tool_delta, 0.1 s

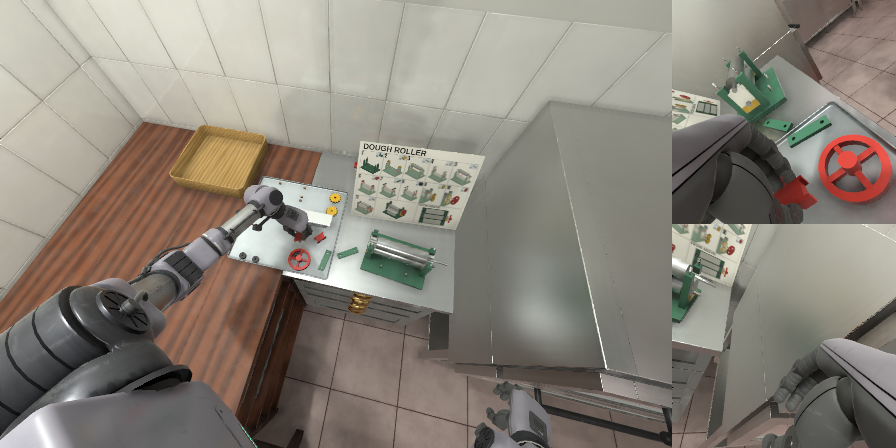R 368 721 -94, 0 100 0, 68 0 73, 31, tips 15 24 124, 23 70 125, 5 71 126, -13 70 122, -33 71 109. L -137 868 396, 0 100 0, -97 0 23, 18, tips 15 -30 124, 22 -62 125, 5 -62 125, -12 -42 56, -28 -39 52. Base. Head 43 63. Camera 939, 0 89 45, 100 0 0

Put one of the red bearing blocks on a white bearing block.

R500500500500500500501t500500500i500500500m500500500r500500500l500501500 L496457461500500502485t503473490i499515495m500513494r500500500l500500500 B500500500
